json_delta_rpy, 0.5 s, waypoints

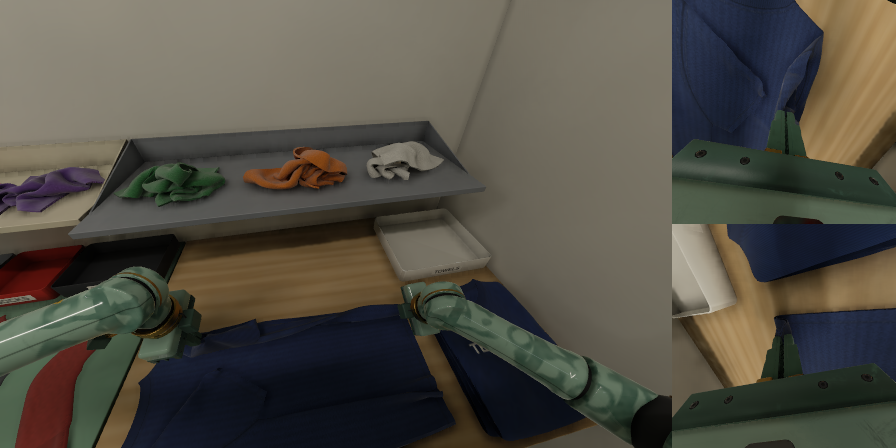R 452 -188 64, 46 9 -89, -87 -18 -47, 3. L 342 305 141, 15 2 -99, 97 19 15, 1. Base. Head 0 40. Camera 133 0 640, 77 0 -64, 0 -100 0

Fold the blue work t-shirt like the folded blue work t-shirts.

{"right": {"position": {"x": -24.4, "y": -5.5, "z": -17.7}, "rotation": {"roll": 1.2, "pitch": -5.1, "yaw": 0.0}, "grip": 0.04}, "left": {"position": {"x": -54.6, "y": -11.8, "z": -43.5}, "rotation": {"roll": -0.9, "pitch": 3.5, "yaw": 0.5}, "grip": 0.00}, "base": {"forward": 0.1, "left": -0.1, "turn_left": 0.0}}
